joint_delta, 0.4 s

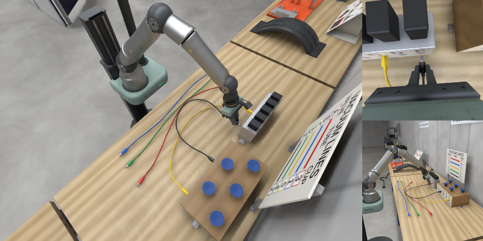R joints -18 37 -7 92 -1 30 14, 673 129 63, 38 0 -93, 0 -100 0, 16. Torso joints 482. Base. Camera 793 -344 822, -37 34 -86, 74 67 -6

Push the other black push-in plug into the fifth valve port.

R499504498494500502504484
